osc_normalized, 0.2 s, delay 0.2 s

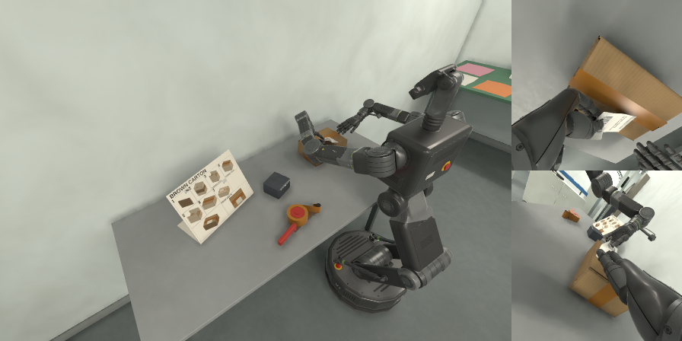R 523 -214 898, -1 33 -95, -2 95 33, 29, tips 55 104 74, 27 143 96, 4 153 102, -18 145 97, -41 125 83. L 540 10 948, -32 -86 -40, 1 -42 91, 0, tips 15 -43 124, 21 -53 125, 5 -53 125, -13 -48 121, -27 -52 109. Base. Camera -394 950 1876, 67 -32 -67, -50 -86 -8

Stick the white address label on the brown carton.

[0.000, 0.000, 0.000, 0.000, 0.000, 0.000, 0.40, 0.000, 0.000, 0.000, 0.000, 0.000, 0.000, 0.000, 0.000, 0.000, 0.000, 0.000, 0.000, 0.000, 0.000, 0.000, 0.000, 0.002, -0.002, 0.009, 0.000, 0.000, 1.00, 0.000, 0.000, 0.000, 0.000, 0.000, 0.000, 0.000, 0.000, 0.000, 0.000, 0.000, 0.000, 0.000, 0.000, 0.000, 0.000, 0.000, 0.000]
